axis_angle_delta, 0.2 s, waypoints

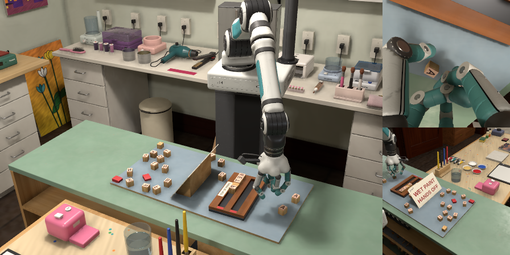R 618 279 73, -3 1 -100, -76 64 3, 31, tips 0 -37 146, -14 4 119, 10 13 147, -10 13 147, 20 7 92. Base. Camera 1795 497 927, -82 -34 -46, -37 93 -4

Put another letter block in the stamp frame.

position: 0.8 3.9 -0.7; rotation: -0.02 -0.09 1.00 14.1; gripper: 3.1; thumb: 0.0 0.0 -0.1; index: -0.3 0.1 -0.4; middle: 0.0 0.0 0.0; ring: 0.0 0.0 0.0; little: 0.0 0.0 0.1
base: 0.0 0.0 0.0
